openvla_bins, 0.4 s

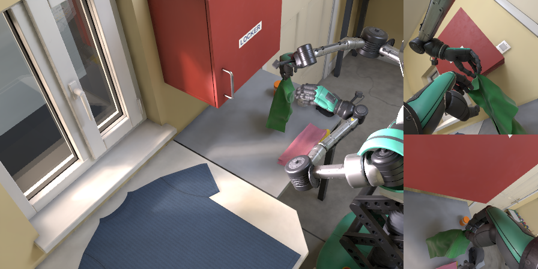R 325 -226 1652, 6 60 80, -27 -76 59, 0, tips 16 42 123, 21 56 125, 4 56 125, -12 51 121, -28 53 109. L 392 -147 1651, -69 5 72, 52 72 45, 40, tips 15 -20 124, 21 -75 125, 4 -75 125, -13 -75 122, -27 -78 109. Base. Camera 2169, -9 -67 -73

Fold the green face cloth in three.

128 128 128 128 128 128 0 128 128 128 128 128 128 128 128 128 128 128 128 128 128 128 129 126 128 127 123 130 108 128 128 128 128 128 128 128 128 128 128 128 128 128 128 128 128 128 128
